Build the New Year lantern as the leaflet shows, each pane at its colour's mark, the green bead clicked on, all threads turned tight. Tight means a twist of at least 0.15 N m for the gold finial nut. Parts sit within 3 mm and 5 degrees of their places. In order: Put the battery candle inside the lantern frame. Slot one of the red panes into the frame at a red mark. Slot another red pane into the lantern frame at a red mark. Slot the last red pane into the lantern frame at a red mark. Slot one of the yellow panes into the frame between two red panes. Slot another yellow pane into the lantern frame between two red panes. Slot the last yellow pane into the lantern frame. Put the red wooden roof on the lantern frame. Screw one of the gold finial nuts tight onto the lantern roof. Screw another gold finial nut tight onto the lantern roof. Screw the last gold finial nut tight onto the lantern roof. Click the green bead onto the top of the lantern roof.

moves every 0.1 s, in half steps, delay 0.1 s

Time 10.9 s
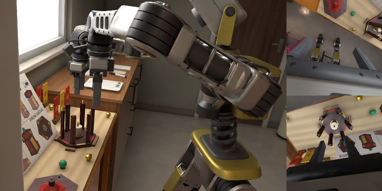C520 R446595515500600500492500400050e500557561 L474575442500600500482500598110e507513378

R500468500
hold
hold
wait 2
B500500498
B500500494
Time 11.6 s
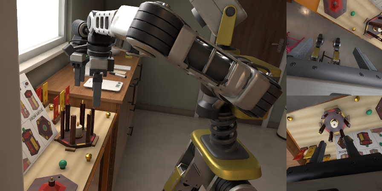C520 R446591516500600500491500400050e499556561 L474575442500600500483500598110e507513378

B500500487
R500500500 B500500479
L501500502 B500500471
R501500502 B500500465
B500500459
